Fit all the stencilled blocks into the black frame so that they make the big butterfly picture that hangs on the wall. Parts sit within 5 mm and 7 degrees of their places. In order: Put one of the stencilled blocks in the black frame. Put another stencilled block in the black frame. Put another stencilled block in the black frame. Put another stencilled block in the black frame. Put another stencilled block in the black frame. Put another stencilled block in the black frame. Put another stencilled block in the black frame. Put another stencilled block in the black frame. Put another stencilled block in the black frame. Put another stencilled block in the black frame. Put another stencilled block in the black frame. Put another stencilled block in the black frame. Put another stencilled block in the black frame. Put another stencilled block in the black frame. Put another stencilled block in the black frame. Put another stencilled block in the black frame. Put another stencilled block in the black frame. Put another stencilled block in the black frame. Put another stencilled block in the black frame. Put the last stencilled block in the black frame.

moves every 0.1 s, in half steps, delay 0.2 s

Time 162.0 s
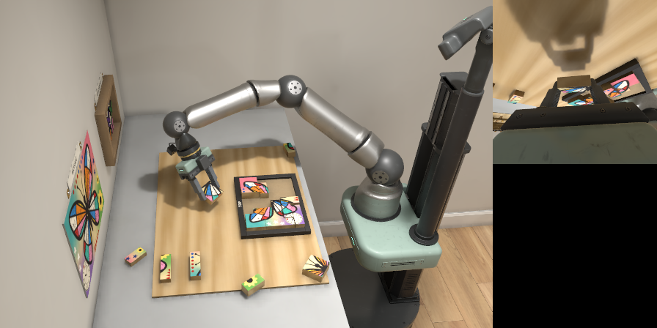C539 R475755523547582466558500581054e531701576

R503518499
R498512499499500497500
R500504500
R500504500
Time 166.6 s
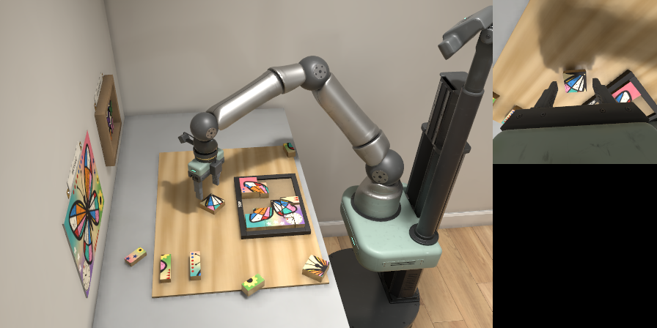C539 R472754525500600500558500581068e548677571

R500504500
hold
hold
hold
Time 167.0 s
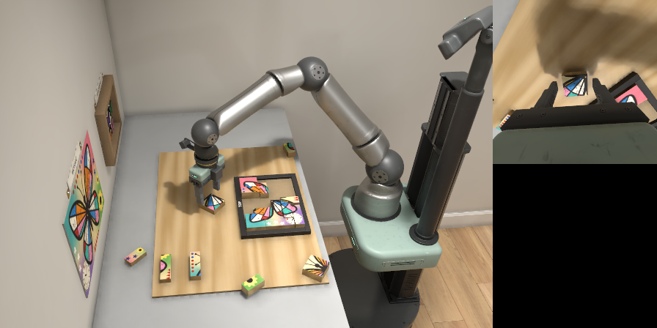C539 R473756525500600500558500581068e548678571

hold
R500512500
R500522500
R500526500
R500524500
R500518500
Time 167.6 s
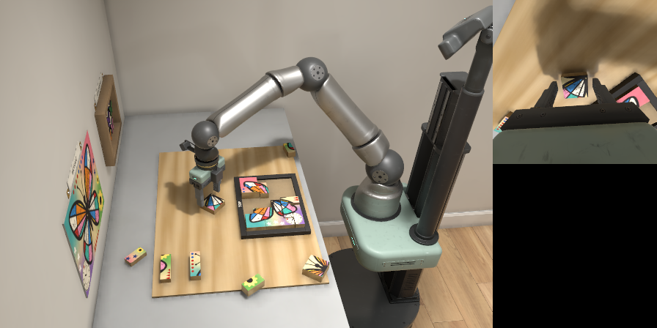C539 R473759525500600500558500581068e547679571

R500508500
R500502500
R500502500500500500480
hold
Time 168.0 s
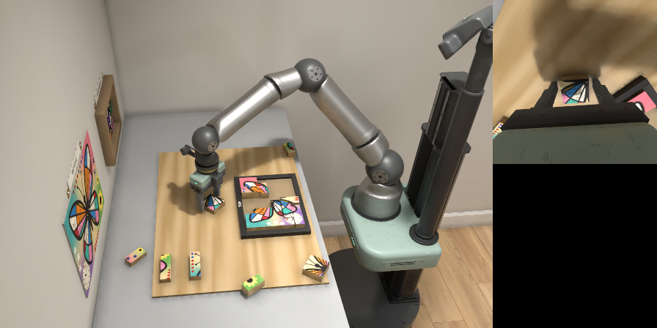C539 R473763525500600500558500581068e547679571

hold
hold
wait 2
R500492500
R500480500500496500500
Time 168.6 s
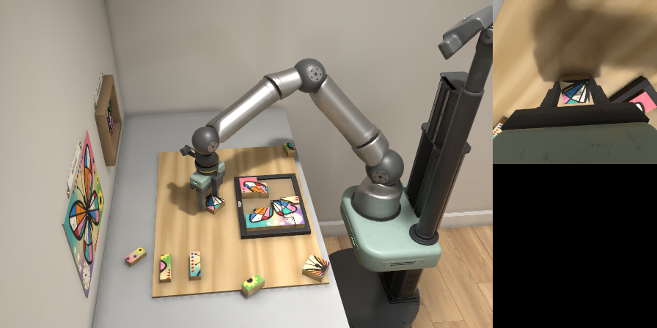C539 R473763525500600500558500581054e547679571

R507460499500482500500
R517446502500464500500e520488514
R532446502500448500500
R547456503500438500500
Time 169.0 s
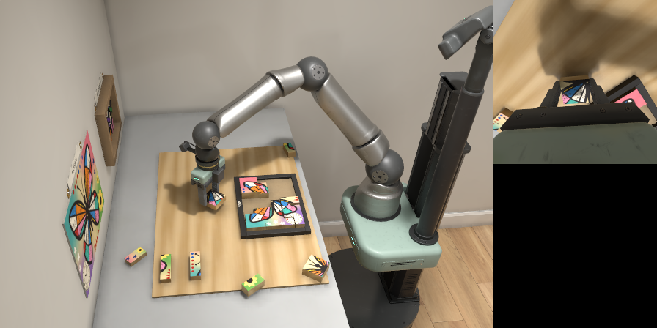C539 R474755525500600500546500589054e550677572

R555468500500436500500
R554482504501436498500e533486529
R550492502501434498500e526494533
R547496503500434500500e525496530
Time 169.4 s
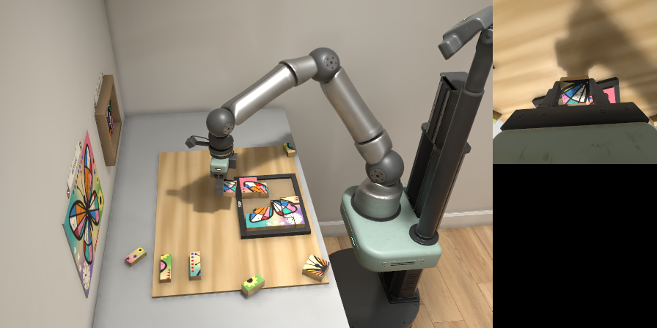C539 R486748526499600500499500600054e558672577

R547496500500434500500e523498531
R546498502501434498500e518502531
R546500502501436498500e517506533
R546502502501436498500e516510536
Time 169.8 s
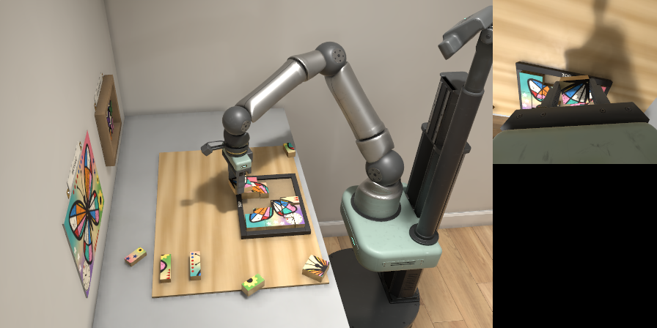C539 R496747526499600500451499587054e563672584

R547502505500434500500
R549500504498434499500
R552500503499434497500
R557502501501436498500e509522542
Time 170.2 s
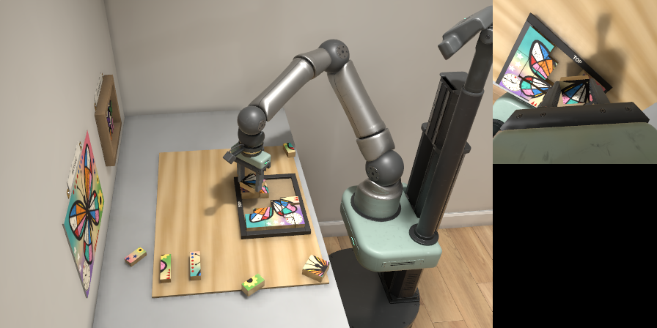C539 R506747527499600500415500552054e567674593

R565506503500436500500e510526547
R569512504500438500500e511528545
R558518504501452498500
R541522502501470498500
